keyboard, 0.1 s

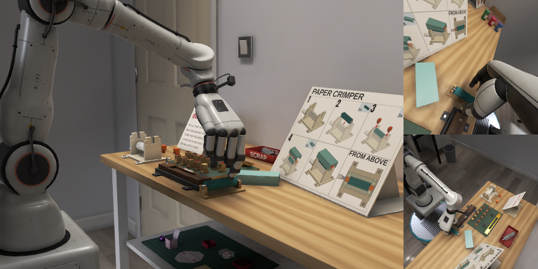R 54 293 1188, -9 99 14, 55 17 -82, 35, tips 22 27 177, 21 106 178, 9 62 106, -14 57 94, -30 56 85. Camera 365, 0 17 99, 100 1 0

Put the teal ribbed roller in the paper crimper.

> a1 f7 s1 x8 index 0 -1 0
